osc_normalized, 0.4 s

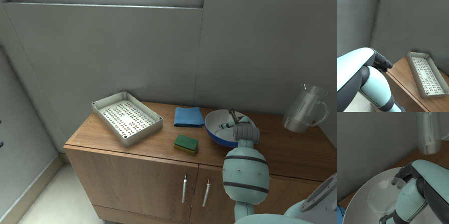R 446 -610 96, 76 -13 -64, -16 -99 0, 70, tips 15 6 124, 21 91 126, 4 91 125, -13 86 122. L 558 93 331, 1 -76 -65, -97 -16 17, 96, tips 15 12 123, 21 -106 124, 4 -106 125, -13 -107 122. Camera 120 -51 591, 66 -47 -59, -58 -82 1

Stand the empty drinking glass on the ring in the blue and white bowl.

[0.001, 0.002, -0.112, 0.000, 0.000, 0.000, -0.15, 0.000, 0.000, 0.000, 0.000, 0.000, 0.000, 0.000, 0.000, 0.000, 0.000, 0.000, 0.000, 0.000, 0.000, 0.000, 0.000, 0.000, 0.000, -1.00, 0.000, 0.000, 0.000, 0.000, 0.000, 0.000, 0.000, 0.000, 0.000, 0.000, 0.000, 0.000]
